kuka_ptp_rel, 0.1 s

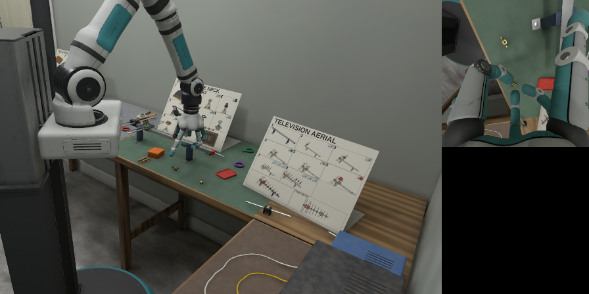R joints -32 28 125 1 26 56, 418 223 120, 0 1 -100, 90 -43 0, 23, tips 0 -19 132, 109 -35 133, 12 16 132, -12 16 132, -111 -36 131. Torso joints 697. Base. Camera 229 -1012 676, 23 89 -40, 97 -22 7

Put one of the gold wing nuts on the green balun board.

PTP_REL {A1 3.11, A2 0.50, A3 -0.07, A4 -0.05, A5 -0.49, A6 -3.94}
GRIP(23.7)
SET_little({little_x -0.9, little_y -0.6, little_z -0.9})
